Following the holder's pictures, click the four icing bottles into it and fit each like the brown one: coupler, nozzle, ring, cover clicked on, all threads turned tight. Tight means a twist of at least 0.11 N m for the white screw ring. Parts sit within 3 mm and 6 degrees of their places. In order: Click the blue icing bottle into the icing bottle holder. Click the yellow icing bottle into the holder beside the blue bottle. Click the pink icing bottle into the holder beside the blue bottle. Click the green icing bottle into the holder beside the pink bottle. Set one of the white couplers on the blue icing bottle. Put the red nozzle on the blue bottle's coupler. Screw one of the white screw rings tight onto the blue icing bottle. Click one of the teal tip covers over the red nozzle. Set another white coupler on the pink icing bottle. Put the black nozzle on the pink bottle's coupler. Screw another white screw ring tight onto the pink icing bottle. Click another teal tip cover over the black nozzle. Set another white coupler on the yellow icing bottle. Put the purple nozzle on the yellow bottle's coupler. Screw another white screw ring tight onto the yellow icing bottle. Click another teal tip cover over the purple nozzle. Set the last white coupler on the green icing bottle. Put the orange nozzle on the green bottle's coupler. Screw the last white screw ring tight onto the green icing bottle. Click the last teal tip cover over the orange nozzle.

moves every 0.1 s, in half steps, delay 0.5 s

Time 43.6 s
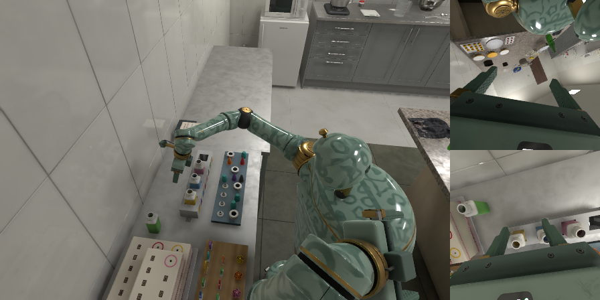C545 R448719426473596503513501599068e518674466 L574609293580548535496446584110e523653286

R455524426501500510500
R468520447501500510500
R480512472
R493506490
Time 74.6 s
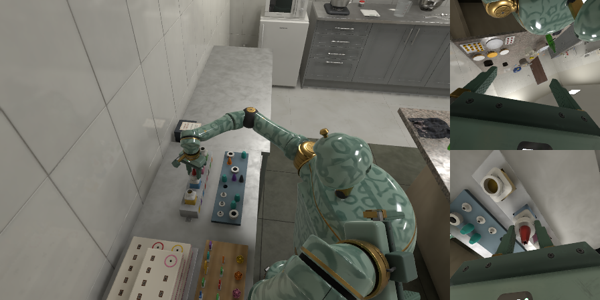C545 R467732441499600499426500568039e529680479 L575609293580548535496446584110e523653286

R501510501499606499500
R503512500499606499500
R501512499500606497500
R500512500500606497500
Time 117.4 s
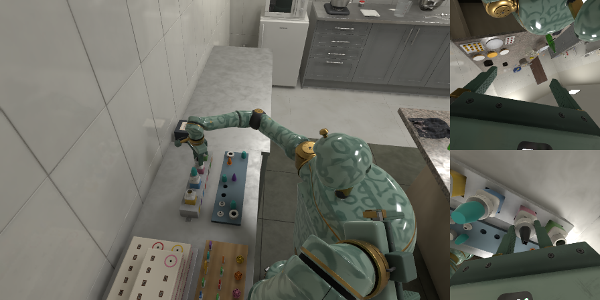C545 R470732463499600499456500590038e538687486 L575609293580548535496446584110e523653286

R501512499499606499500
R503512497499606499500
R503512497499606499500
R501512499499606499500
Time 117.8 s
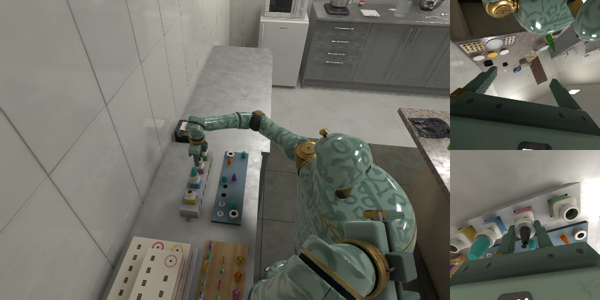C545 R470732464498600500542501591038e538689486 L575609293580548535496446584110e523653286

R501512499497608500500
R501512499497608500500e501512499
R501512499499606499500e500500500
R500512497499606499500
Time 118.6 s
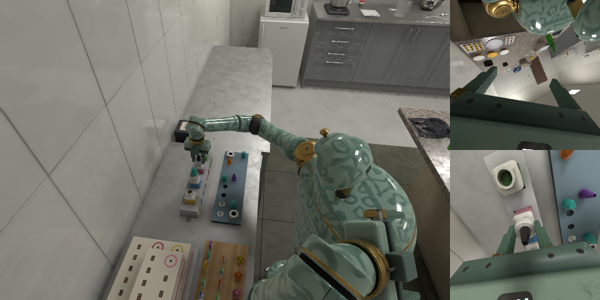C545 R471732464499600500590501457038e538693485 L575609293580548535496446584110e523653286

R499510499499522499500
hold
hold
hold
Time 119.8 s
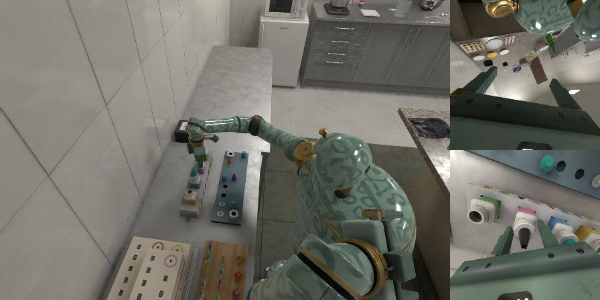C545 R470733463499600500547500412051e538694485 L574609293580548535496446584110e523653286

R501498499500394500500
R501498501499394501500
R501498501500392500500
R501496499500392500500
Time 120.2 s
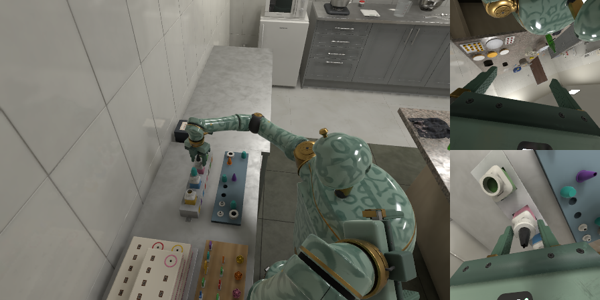C545 R471733463499600500592500460051e538692486 L574609293580548535496446584110e523653286

R501496499500392500500
R501498501500394500500
R501498501499394501500
R500498500499394501500
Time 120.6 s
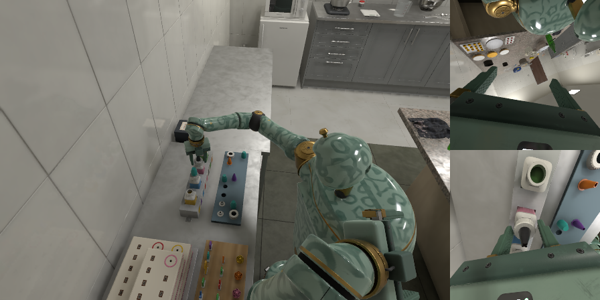C545 R471733463500600499588501547051e538688486 L574609293580548535496446584110e523653286

R501498499501392501500
R501498499501394501500
R500498500500394500500
R500498500500394500500
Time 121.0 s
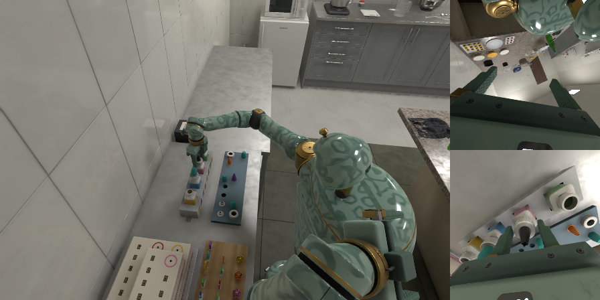C545 R471732463500600499528501596051e539686487 L574609293580548535496446584110e523653286

R501498499500398500500
R501498499500410500500
R500496500500438500500
R501498501500466500482
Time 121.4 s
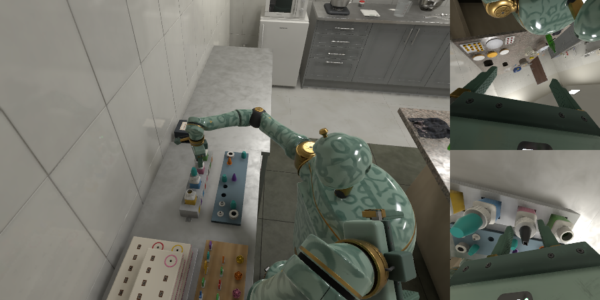C545 R471732463499600499460500592051e539684487 L574609293580548535496446584110e523653286

R501502501500486500500
R501504499500500500500
R501506499500532500500
R501508499500564500500
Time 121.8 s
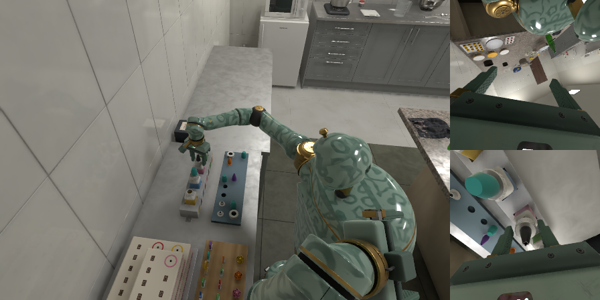C545 R471732463499600499409500541051e539682487 L574609293580548535496446584110e523653286

R501508499500586500500
R501510499499598499500
R501510499500604500500
R501512499500606500500
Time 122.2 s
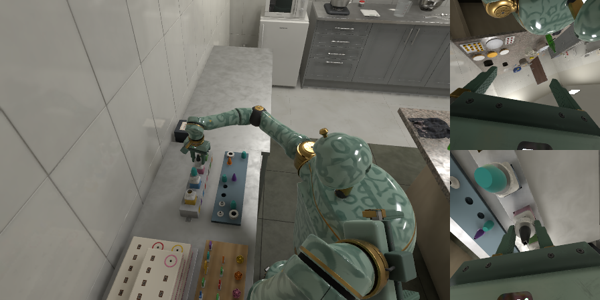C545 R470732463499600499410500543039e539683487 L574609293580548535496446584110e523653286

R501512499499606499500
R501512499499606499500
R501512499499606499500
R501512499499606499500
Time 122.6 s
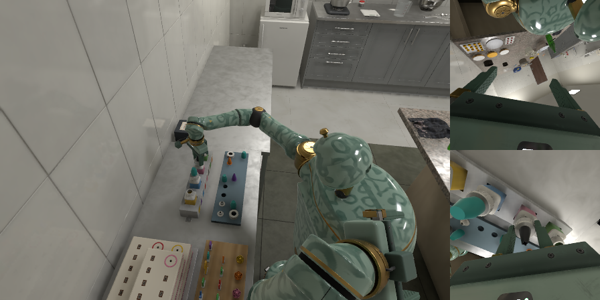C545 R470732463499600500457500590039e538684487 L575609293580548535496446584110e523653286

R501512499500606500500
R501512499500604500500
R501512499497604500500
R501512499497606500500
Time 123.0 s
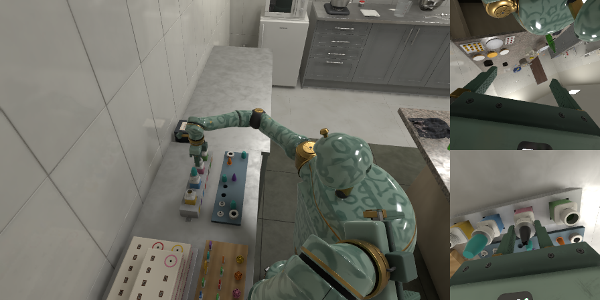C545 R470732463499600500523501597039e538686486 L575609293580548535496446584110e523653286

R501512499499606499500
R501512499499606499500
R501512499499606499500
R501512499499604499500
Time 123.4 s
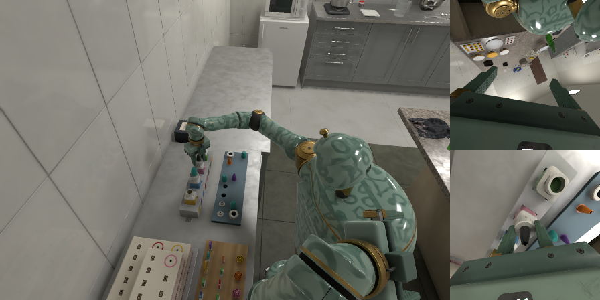C545 R470732463499600500589501545039e538688486 L575609293580548535496446584110e523653286

R501512499499604499500
R501512499499598499500
R501512499499572499500
R501512499499544499500
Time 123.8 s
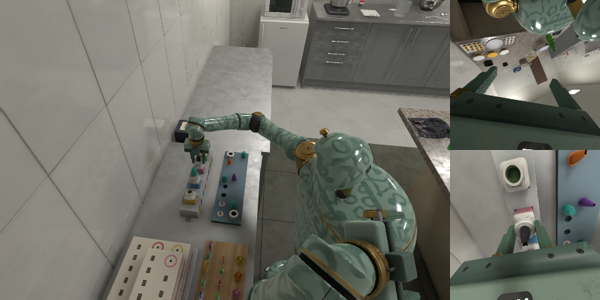C545 R470732463499600500595501470039e538691486 L575609293580548535496446584110e523653286

R501512499499522499500
hold
hold
R501510499500502500512
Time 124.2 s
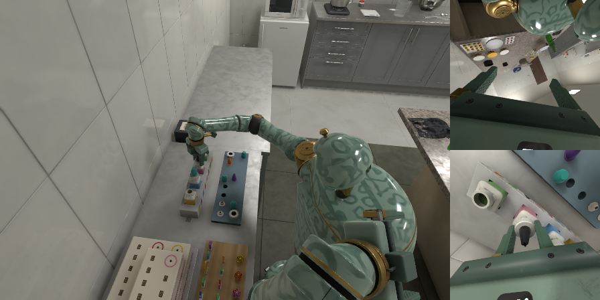C545 R470732463499600500560501420039e538693485 L575609293580548535496446584110e523653286

R501510499500494500500
R500504500497460500500
R503498500497424500500
R503496500500404500500
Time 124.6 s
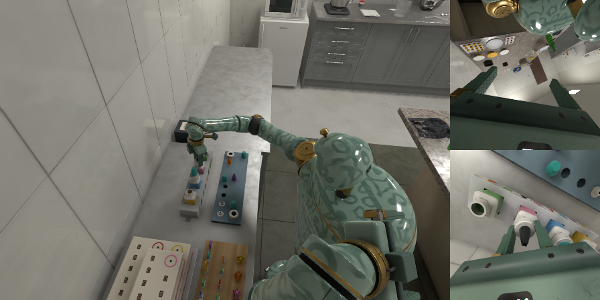C545 R470732464499600500549500413039e537694485 L575609293580548535496446584110e523653286

R500498500501398501500
R500498500501398501500
R501498501500398500500
R500496500500398500500
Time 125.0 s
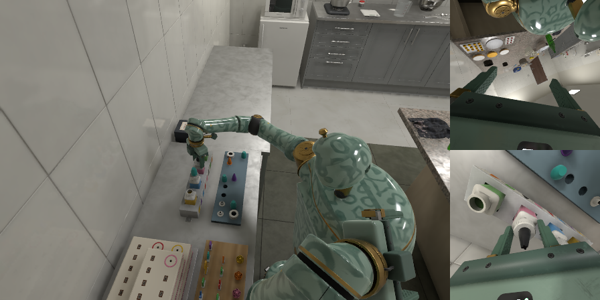C545 R470734463499600499572500431051e538693485 L574609293580548535496446584110e523653286

R501498499500396500500
R501498499500398500500
R501498501500398500500
R501498501499398501500
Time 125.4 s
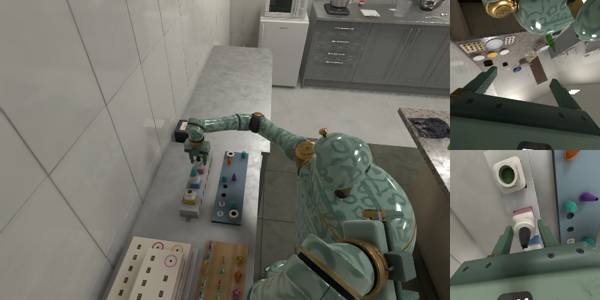C545 R470733463499600500600501490051e538691486 L574609293580548535496446584110e523653286

R503498500500398500500
R500496500501396501500
R500496500500396500500
R501498499500398500500
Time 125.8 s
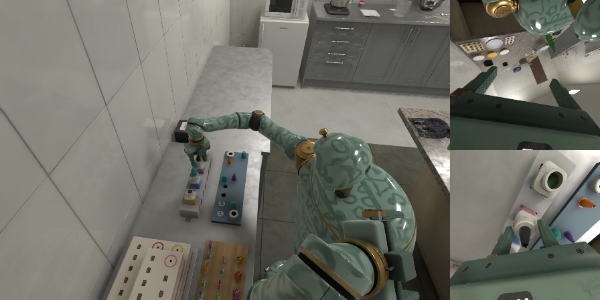C545 R471733463500600499578501562051e538688486 L574609293580548535496446584110e523653286

R501498499499398501500
R500498500500396500500
R500498500500398500500
R501498499500404500500
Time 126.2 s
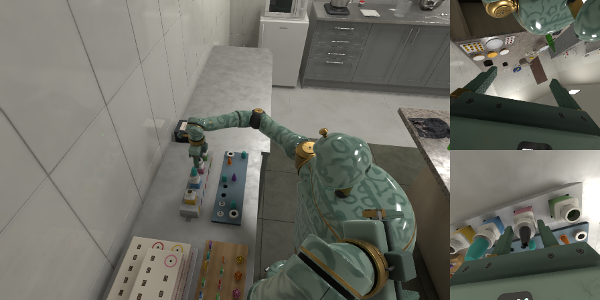C545 R471733463500600499503501600051e538686487 L574609293580548535496446584110e523653286

R501498501500414500500
R501498501500438500500
R501498499500466500482
R501502499500486500500
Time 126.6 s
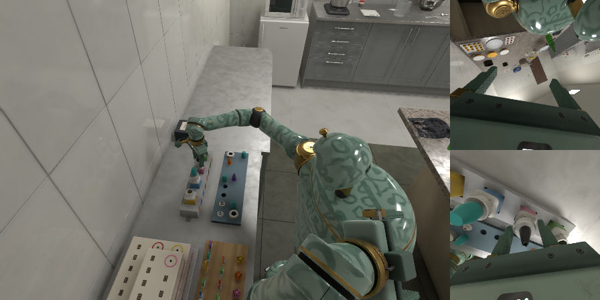C545 R471733463500600499440500580051e539684487 L574609293580548535496446584110e523653286

R500504500500502500500
R503506500500532500500
R503508500500564500500
R503508500500588500500
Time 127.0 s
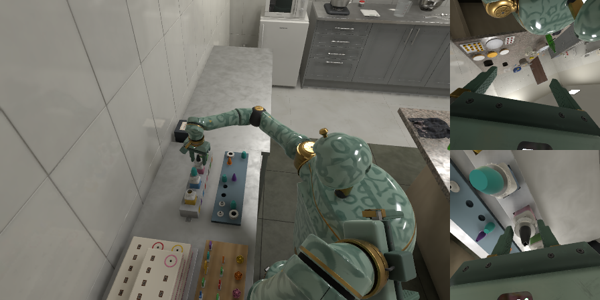C545 R471733463500600499407500536045e539683487 L574609293580548535496446584110e523653286

R501510499500600500500
R501510499500604500500
R501512499500606500500
R501512499499606499500
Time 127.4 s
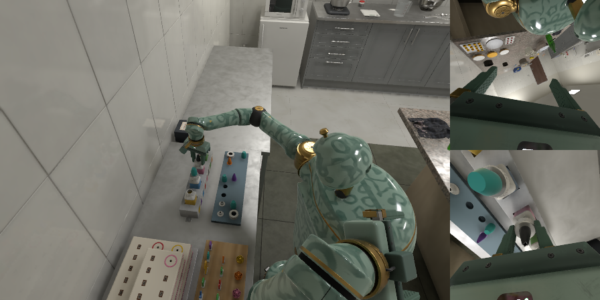C545 R470733463499600499412500548038e539683487 L574609293580548535496446584110e523653286

R503512500499604499500
R501512499500604500500
R501512499500606500500
R501512499497606500500
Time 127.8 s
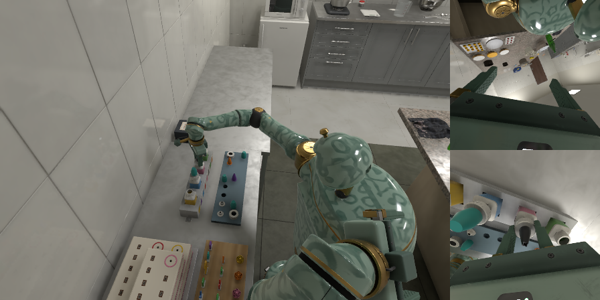C545 R470733463499600500476500597038e538685486 L575609293580548535496446584110e523653286

R501512499497606500500
R501512499499606499500
R501512499499606499500
R501512499499606501500
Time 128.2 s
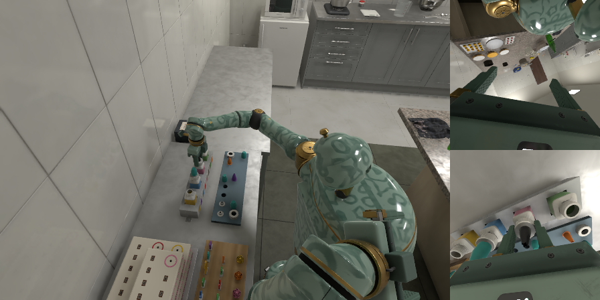C545 R470733463499600500550501587038e538687486 L575609293580548535496446584110e523653286

R501512499500604500500
R501512499499606499500
R501512499497606500500
R501510499499604499500
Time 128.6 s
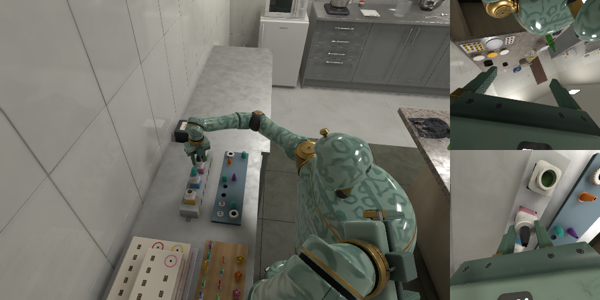C545 R470733463499600500593501536038e538689486 L575609293580548535496446584110e523653286

R501510499499596499500
R501508499500572500500
R501508499499546499500
R501508499499526499500
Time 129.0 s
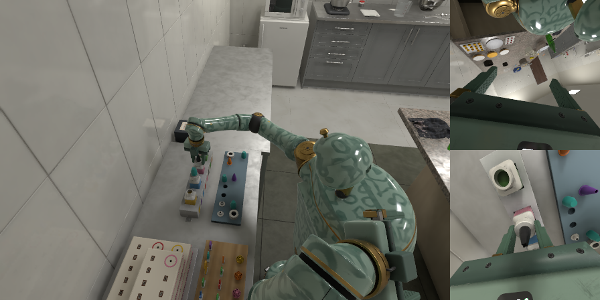C545 R470733464499600500588501452038e538692486 L575609293580548535496446584110e523653286

hold
hold
R501508499499506499513
hold
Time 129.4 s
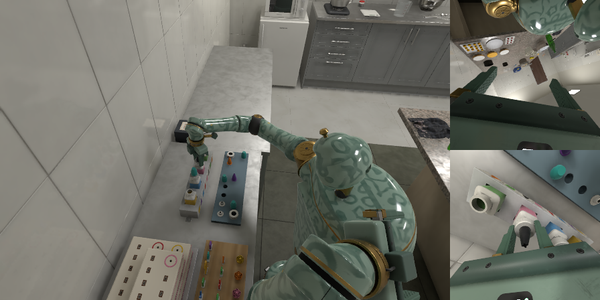C545 R470733464499600500554501416038e538694485 L574609293580548535496446584110e523653286

R501506499500506500500
hold
R500494500
R500478500
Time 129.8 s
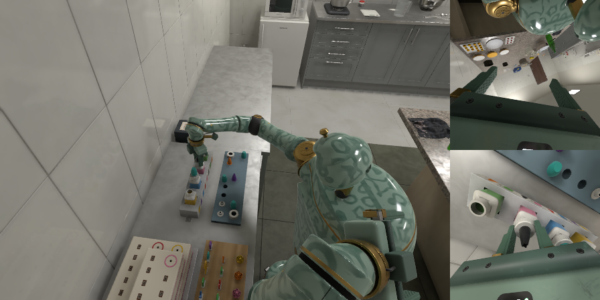C545 R471733463499600500551500414047e538694485 L575609293580548535496446584110e523653286

R500456500e496472501
R503428500500496500500e494450503
R510410499500492500494e499438504
R534426492500486500500e515454513
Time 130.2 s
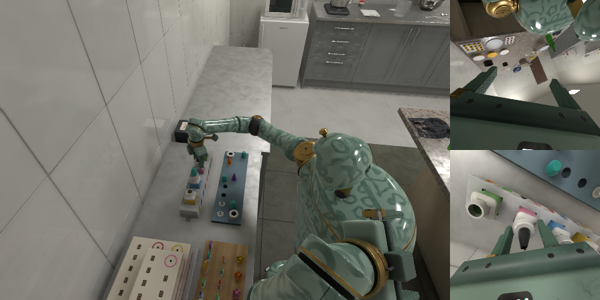C545 R470734463499600500549500413051e538694485 L574609293580548535496446584110e523653286

R561460485500482500500
R574512484500480500500
R574552484499480499500
R569576482499480499500
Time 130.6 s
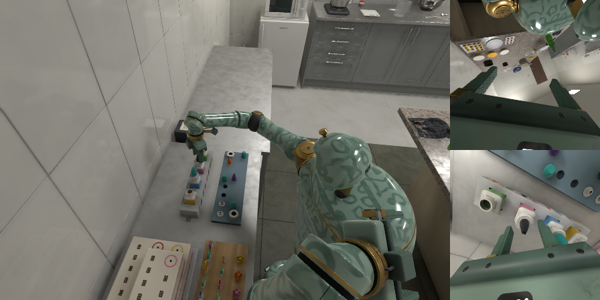C545 R471720463499600500551500414045e537685486 L574609293581548535496446584110e523653286

R565584484500480500500
R560584483500480500500
R554580486499480499500
R540562489499482499500
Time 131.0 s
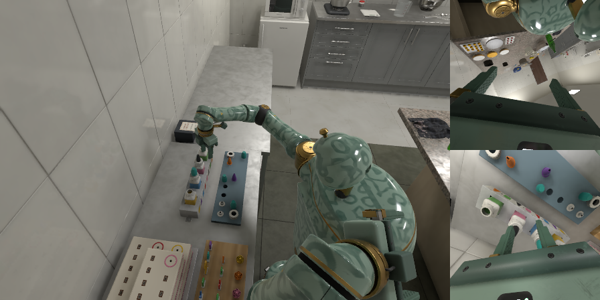C545 R485720460499600500563501422045e547684492 L574609293580548535496446584110e523653286

R524540493499486499500
R511520497500492500500
hold
hold
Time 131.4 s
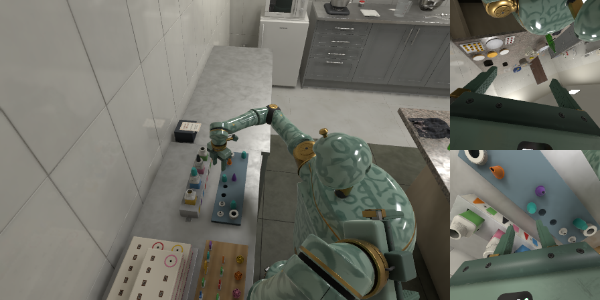C545 R496736457499600500573501431045e556686495 L574609293580548535496446584110e523653286

hold
R501522499
R503546500
R501552501
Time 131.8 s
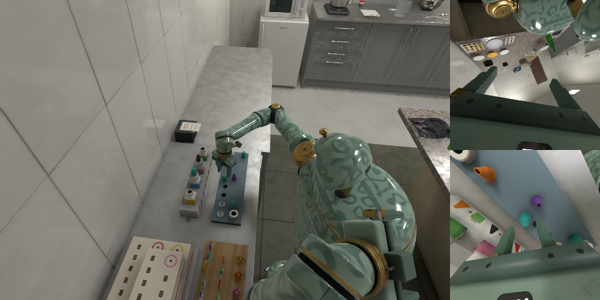C545 R501744456499600500578501438045e560686496 L574609293580548535496446584110e523653286

R500544500
R501528499
R501514499
hold
hold
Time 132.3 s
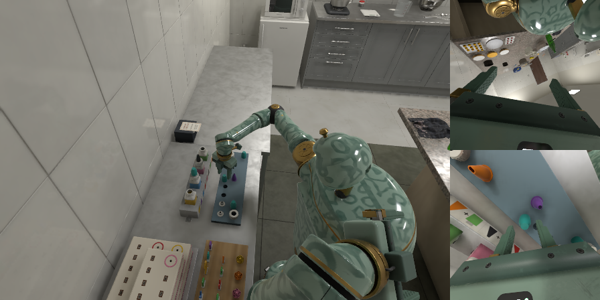C545 R501750456499600500578501438045e560688496 L574609293580548535496446584110e523653286

R501498501500500500473
hold
hold
hold
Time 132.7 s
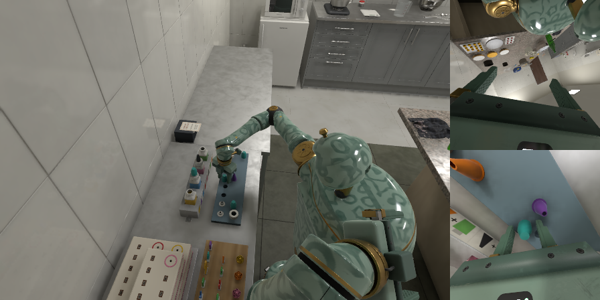C545 R501756455499600500578501438045e559689496 L574609293580548535496446584110e523653286

R500496500
R500482500500496500492
R497462500500490500500
R487436504500482500500
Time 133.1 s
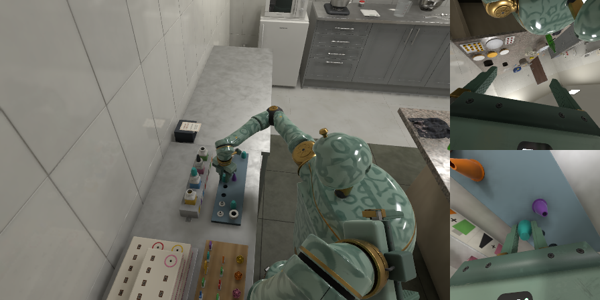C545 R501755456499600500578501438026e559689496 L574609293580548535496446584110e523653286

R477418505500476500500
R467414507500472500500
R460416511500470500500
R453418512500472500500e462490487
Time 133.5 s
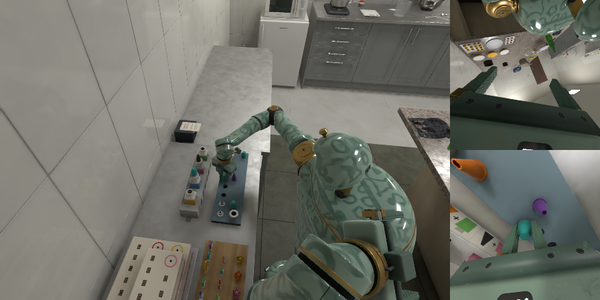C545 R501752456499600500580501441026e560688496 L574609293580548535496446584110e523653286

R449422514500472500500
R443426514500472500500
R439434515500470500500
R431448518503470500500
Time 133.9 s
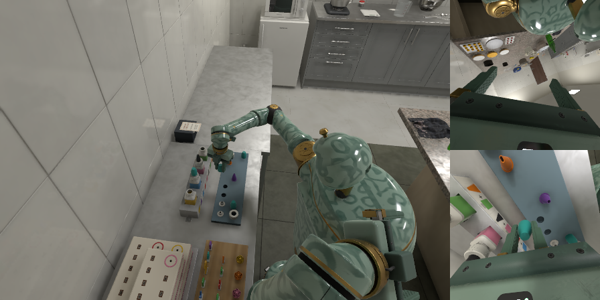C545 R495736457499600500589501455026e557687496 L574609293580548535496446584110e523653286

R431466518501472501500
R449496514501474501500
R472518508501478501500
R490516504501488501500
